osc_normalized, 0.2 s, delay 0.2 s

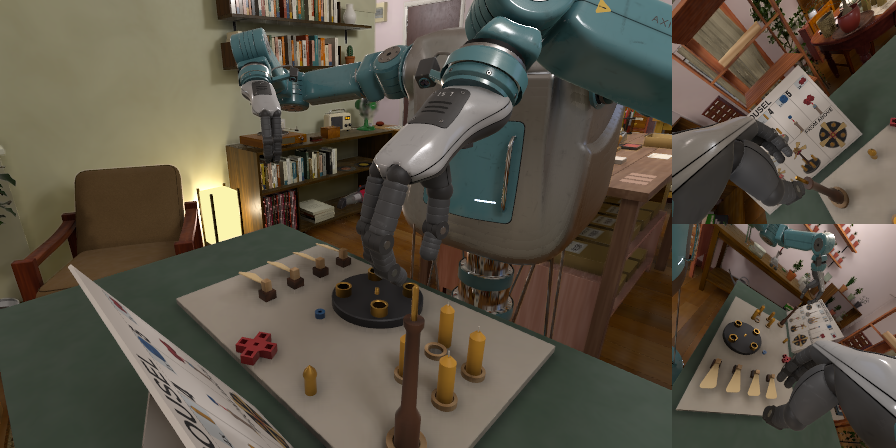R 409 -270 235, 0 0 -100, 47 88 0, 38, tips 15 19 125, 21 72 126, 4 73 125. L 590 208 235, 0 0 -100, -100 0 0, 37, tips 15 -20 124, 24 -72 125, 7 -73 125. Base. Camera 842 392 382, -63 -69 -36, -74 68 -2

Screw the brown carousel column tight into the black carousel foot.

[0.000, 0.002, -0.004, -0.011, -0.005, 0.012, 0.26, 0.000, 0.000, 0.000, 0.000, 0.000, 0.000, 0.000, 0.000, 0.000, 0.002, 0.007, -0.011, 0.000, 0.000, 0.000, 0.27, 0.001, 0.006, 0.003, 0.000, 0.000, 0.000, 0.000, 0.000, 0.000, 0.000, 0.000, 0.000]
